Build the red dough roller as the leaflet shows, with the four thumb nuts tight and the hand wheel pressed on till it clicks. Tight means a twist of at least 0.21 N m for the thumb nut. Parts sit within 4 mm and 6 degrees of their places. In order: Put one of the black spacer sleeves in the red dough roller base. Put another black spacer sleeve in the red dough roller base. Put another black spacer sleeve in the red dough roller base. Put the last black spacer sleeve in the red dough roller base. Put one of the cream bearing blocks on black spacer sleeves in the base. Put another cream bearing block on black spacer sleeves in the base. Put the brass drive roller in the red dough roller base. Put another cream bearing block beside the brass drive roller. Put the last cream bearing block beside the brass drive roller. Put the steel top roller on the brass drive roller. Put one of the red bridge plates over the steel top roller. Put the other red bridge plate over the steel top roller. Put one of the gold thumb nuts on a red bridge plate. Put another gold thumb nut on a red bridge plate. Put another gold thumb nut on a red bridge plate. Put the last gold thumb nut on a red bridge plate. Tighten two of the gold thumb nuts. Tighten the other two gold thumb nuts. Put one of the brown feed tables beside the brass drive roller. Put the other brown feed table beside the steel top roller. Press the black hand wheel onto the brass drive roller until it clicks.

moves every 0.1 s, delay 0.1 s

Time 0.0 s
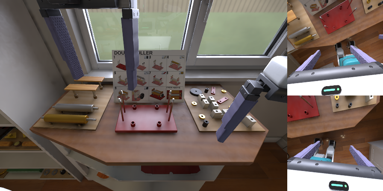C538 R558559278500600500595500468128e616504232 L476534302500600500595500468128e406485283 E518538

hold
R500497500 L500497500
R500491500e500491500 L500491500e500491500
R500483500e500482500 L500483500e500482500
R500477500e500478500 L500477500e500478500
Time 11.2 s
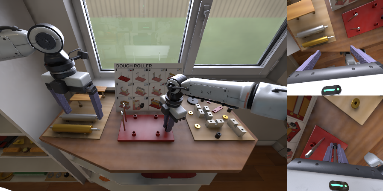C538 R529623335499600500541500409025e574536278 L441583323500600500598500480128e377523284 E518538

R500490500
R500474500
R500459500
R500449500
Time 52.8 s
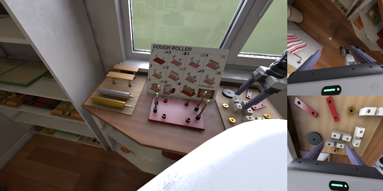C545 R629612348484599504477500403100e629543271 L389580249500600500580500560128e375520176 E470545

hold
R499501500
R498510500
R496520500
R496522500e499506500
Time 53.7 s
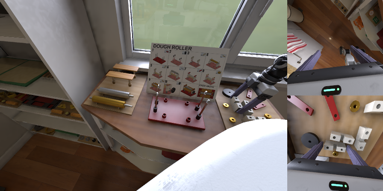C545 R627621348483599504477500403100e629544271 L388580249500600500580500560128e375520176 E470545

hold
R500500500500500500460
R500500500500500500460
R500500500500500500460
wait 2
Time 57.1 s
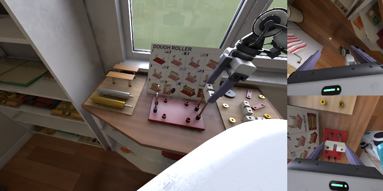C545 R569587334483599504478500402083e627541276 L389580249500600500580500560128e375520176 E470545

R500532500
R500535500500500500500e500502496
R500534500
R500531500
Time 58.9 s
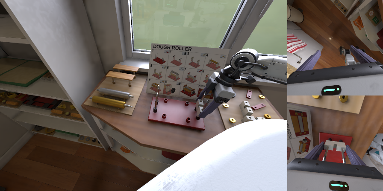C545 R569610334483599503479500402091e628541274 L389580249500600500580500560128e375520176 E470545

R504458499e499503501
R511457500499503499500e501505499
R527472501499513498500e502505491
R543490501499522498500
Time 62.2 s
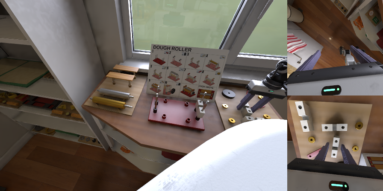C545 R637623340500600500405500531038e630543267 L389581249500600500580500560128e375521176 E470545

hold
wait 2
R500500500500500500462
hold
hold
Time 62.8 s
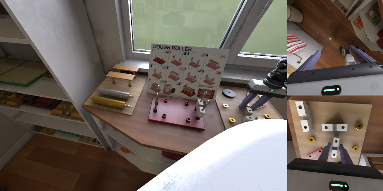C545 R637622340500600500405500531038e630543266 L389580249500600500580500560128e375520176 E470545

hold
hold
hold
R500498500
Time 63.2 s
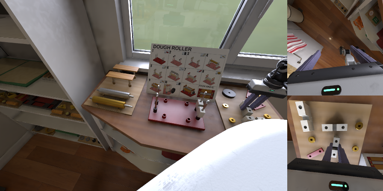C545 R637622340500600500405500531021e630543266 L389580249500600500580500560128e375520176 E470545

R500484500
R500468500
R497457499
R492452500e500498501
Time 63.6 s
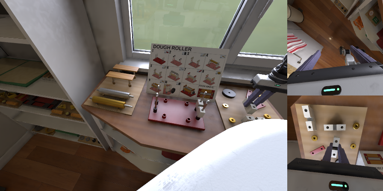C545 R637610340500600501405500531021e630541265 L389580249500600500580500560128e375520176 E470545

R483453501e500498504
R473457502499499500500e499496506
R463466501499498500500e499492509
R456474502e498487509 Le500498500
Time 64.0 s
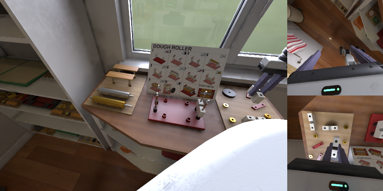C545 R626591341500600500405500530021e630540267 L389580249500600500580500560128e375520176 E470545

R451483502e497488512
R448488502500498501500
R448491502500498501500
R448493502
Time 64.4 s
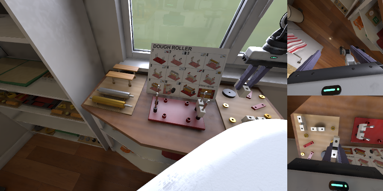C545 R607585342501600501404500528021e629536271 L389579249500600500580500560128e375520176 E470545

R448493502500499501500
R448493502500498501500
R448493502
R448493502499499500500
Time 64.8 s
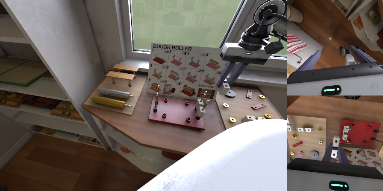C545 R581581343500600500403500526021e624536285 L389579249500600500580500560128e375520176 E470545

R448493502
R448493502500498501500
R448493502e475500534
R449493502500499500500e472496535 Le500499500
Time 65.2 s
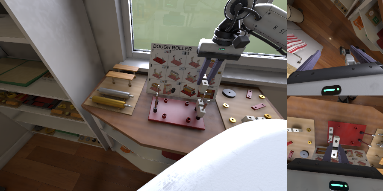C545 R558579344500600500403500524021e614538302 L389580249500600500580500560128e375520176 E470545

R449494502500499500500
R448493502
R448495502500498501500
R449498502e463494526
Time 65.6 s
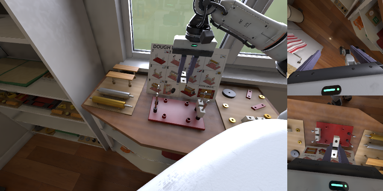C545 R538576344500600500403501523021e603536313 L389580249500600500580500560128e375520176 E470545

R452505502e465491521
R458510502
R472515501501499501500
R485518500
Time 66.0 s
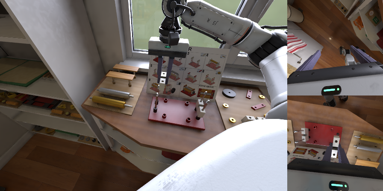C545 R518579345500600500402500522021e588534323 L389580249500600500580500560128e375520176 E470545

R494512500
hold
hold
hold
R501502501
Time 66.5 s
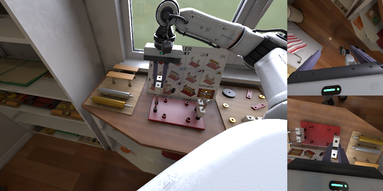C545 R516583345500600500402500521021e585535324 L389580249500600500580500560128e375520176 E470545

R501505502
R500508501
R500510500
R500518500
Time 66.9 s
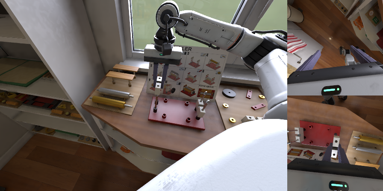C545 R516585346500600500402500521021e586536324 L389580249500600500580500560128e375520176 E470545

R500526501
R501532500
R501535500
R500535500
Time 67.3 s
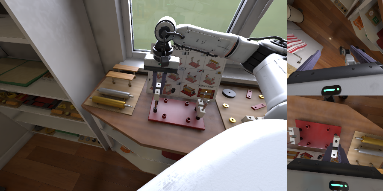C545 R516598346500600500402500521021e587541324 L389580249500600500580500560128e375520176 E470545

R500532500
R500525500
R500517500
R500509499
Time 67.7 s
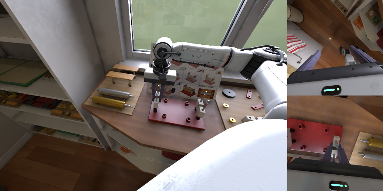C545 R516610346500600500402500521021e588545323 L389580249500600500580500560128e375520176 E470545

R500503500
hold
hold
R500500500500500500535
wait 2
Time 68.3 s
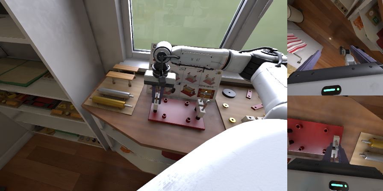C545 R516612346500600500402500521021e588546323 L389580249500600500580500560128e375520176 E470545

hold
hold
hold
R500497500
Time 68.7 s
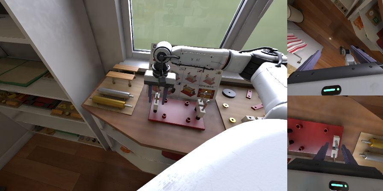C545 R516612346500600500402500521056e588546323 L389580249500600500580500560128e375520176 E470545

R500484500
R500468500e500487501
R499456500e498483502
R496451500500498500500e493483504
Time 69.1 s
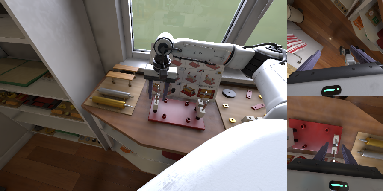C545 R516603346500600500402499521056e588543323 L389580249500600500580500560128e375520176 E470545

R484459502500490500500e481485509 Le501499500
R471471503500482499500
R461489504500475499500
R454504505500470500500
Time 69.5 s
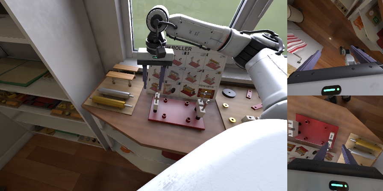C545 R504586347500600500400500496056e575536328 L389580249500600500580500560128e375519176 E470545

R453516505500468500500
R454520506500468500500
R455522506500468500500
R456523505501468501500
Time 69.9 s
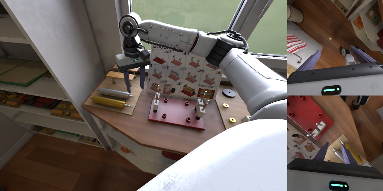C545 R484594349501600499414500449056e555539331 L389580249500600500580500560128e375519176 E470545

R456523505501468501500
R456523505501469501500
R459522505501471501500
R463520505501474501500
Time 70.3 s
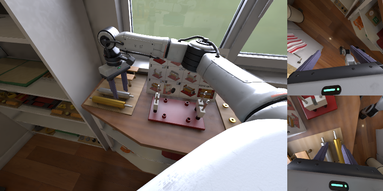C545 R465604351501600499446500416056e537542330 L389580249500600500580500560128e375519176 E470545

R467517505501478501500
R470515505501483501500
R474514504501488501500
R478512503501493501500
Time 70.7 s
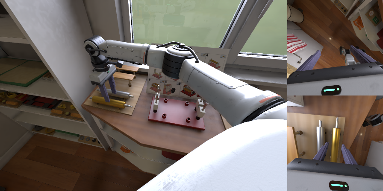C545 R453610353501600499469500405056e524543326 L389580249500600500580500560128e375519176 E470545

R488506502501497500500
R496502501
hold
R500500501500500501500
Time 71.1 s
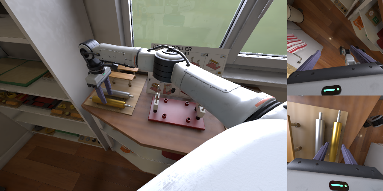C545 R449612353501600500474500404056e517544322 L389580249500600500580500560128e375520176 E470545

hold
hold
R500513500
R500525501
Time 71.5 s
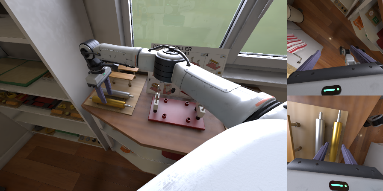C545 R449613354500600500474500403056e517544323 L389580249500600500580500560128e375520176 E470545

R500527501
R499521500
R499512499
hold
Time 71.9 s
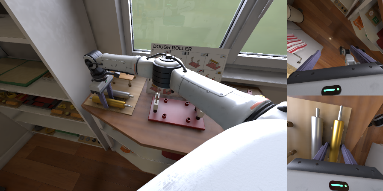C545 R449623354500600500474500404056e516549321 L389580249500600500580500560128e375520176 E470545

hold
R501500500500500500460
R501500500500500500460
R500500500500500500460
hold
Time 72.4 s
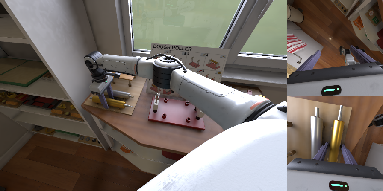C545 R449623354500600500474500404050e516550322 L389580249500600500580500560128e375520176 E470545

R500500500500500500460
hold
R500497500
R501485498
R504469496
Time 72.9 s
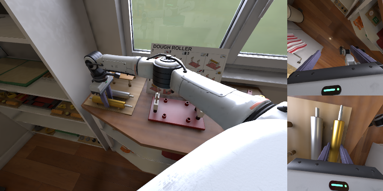C545 R449622353500600500474500404039e517549322 L389580249500600500580500560128e375519176 E470545

R511458489
R519454482
R524455480
R527457481
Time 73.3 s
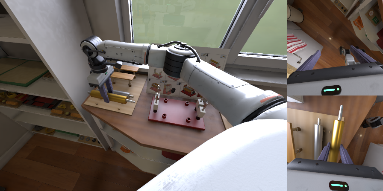C545 R456603347500600501474501404039e529541328 L389580249500600500580500560128e375520176 E470545

R532461484
R537465486
R542469489499499499500
R545474492
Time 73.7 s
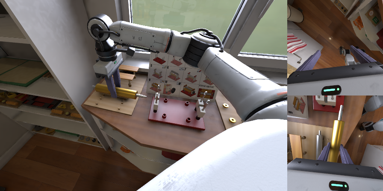C545 R472588341500600501474501403039e545535331 L389580249500600500580500560128e375520176 E470545

R548479495499499500500e545488501
R550482498e549485497 Le499502501
R551485499e548489494
R551488500499499499500e547496491
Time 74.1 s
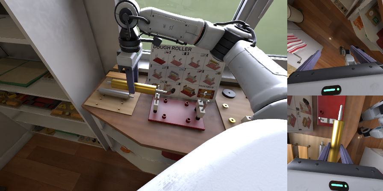C545 R491582339499600501475500403039e561532331 L389580249500600500580500560128e375520176 E470545

R551488501
R552489501500499499500
R552489501
R552492501500499500500
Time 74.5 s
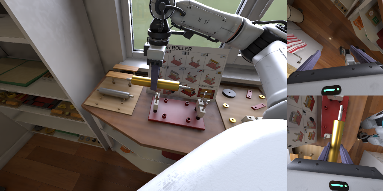C545 R516577339500600501477501403039e586531323 L388579249500600500580500560128e375520176 E470545

R551498502
R549507501
R543520501499499499500
R533532501
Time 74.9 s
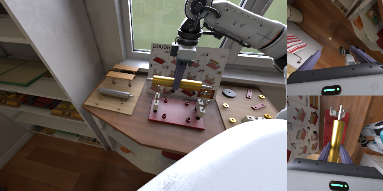C545 R537581340499600500479500402039e604535312 L388579249500600500580500560128e375520176 E470545

R520540500
R509540500
R503533500
R500523500
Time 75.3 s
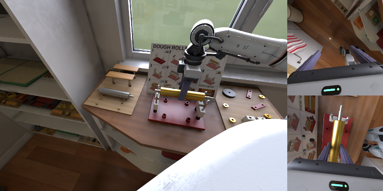C545 R543597340500600500479500402039e609538307 L389580249500600500580500560128e375520176 E470545

R500511500
R500502499
hold
hold
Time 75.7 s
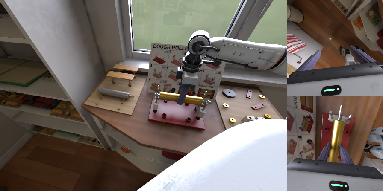C545 R543602340500600500479500402039e610540307 L389580249500600500580500560128e375520176 E470545

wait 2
R500500500
R500503500
R500506500
R500507500
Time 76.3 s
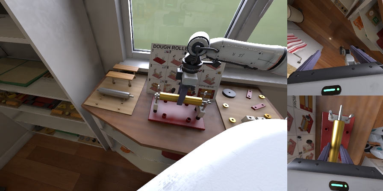C545 R543603340500600500479500402039e610540307 L389580249500600500580500560128e375520176 E470545

R500510499
R500512499
R500512499
R500511500
